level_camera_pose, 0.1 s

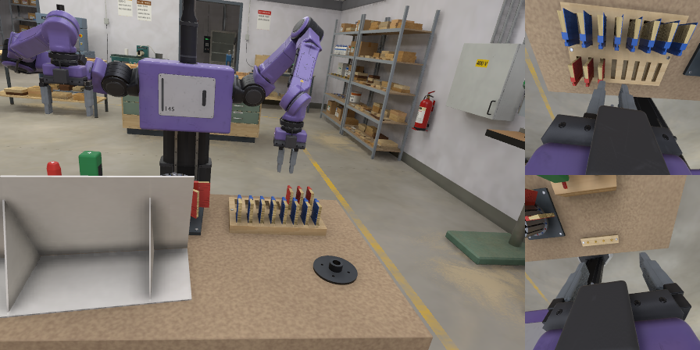R -522 226 952, 0 100 0, -98 0 -19, 94. L 109 352 1002, -1 100 1, -100 -1 0, 27. Base. Camera 515, 4 36 93, 99 -10 0
R369556488500600500402500481094 L527588501499600501400499500027 B500500500

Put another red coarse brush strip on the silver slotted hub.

L534601502500600501400500490027
